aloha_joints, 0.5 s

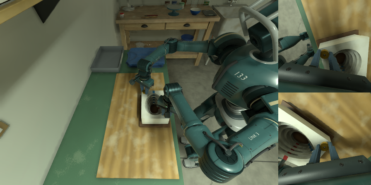R joints 82 22 -79 82 -99 97 9, 517 -87 112, 0 0 -100, 75 -66 0, 26. L joints 99 32 -101 112 -86 81 141, 396 87 112, 0 0 -100, 88 -47 0, 26. Torso joints 430. Base. Camera 516 463 749, 4 -64 -76, -100 -2 -4
[1.720, 0.558, -1.757, 1.960, -1.494, 1.420, 2.464, 0.24, 1.429, 0.392, -1.376, 1.423, -1.721, 1.690, 0.160, 0.24, 0.430, 0.000, 0.000, 0.000]

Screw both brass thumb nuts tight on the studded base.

[1.702, 0.558, -1.735, 1.954, -1.497, 1.440, 1.375, 0.19, 1.430, 0.392, -1.375, 1.423, -1.721, 1.691, 0.160, 0.19, 0.430, 0.000, 0.000, 0.000]
